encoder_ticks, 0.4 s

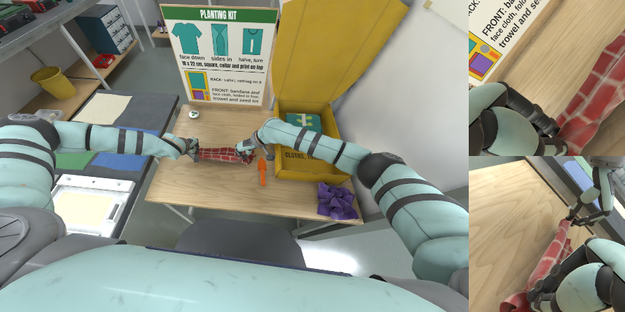R joints 56 28 -68 80 97 -57 -21, 443 17 861, 0 -1 -100, 4 100 -1, 0, tips 10 34 105, 18 35 103, 3 43 106. L joints 60 62 -93 109 35 -57 105, 451 226 847, -1 0 -100, -100 9 1, 0, tips 14 -31 106, 19 -43 106, 3 -43 105. Torso joints 327. Base. Head 7 55. Camera 89 9 1443, 52 7 -85, 12 -99 -1
2690,2366,1274,2961,3147,1401,1810,0,10,34,105,18,35,103,3,43,106,2725,2750,992,3289,2452,1396,3248,0,14,-31,106,19,-43,106,3,-43,105,327,0,0,2048,2124,2679

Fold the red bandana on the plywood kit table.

2659,2360,1263,2964,3111,1426,1804,0,14,46,101,17,32,102,4,37,103,2687,2736,997,3277,2407,1396,3266,0,14,-47,100,17,-33,101,4,-39,103,327,0,0,2048,2124,2679
